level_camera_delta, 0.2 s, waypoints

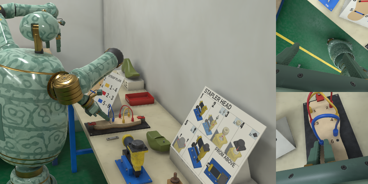R -154 814 1817, 68 70 22, 31 0 -95, 11. L -479 528 2143, 0 100 0, 66 0 -75, 110. Base. Camera 861, 0 35 94, 100 -1 0

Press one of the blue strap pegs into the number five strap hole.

R500505499499500502489 L501500500 B500500500
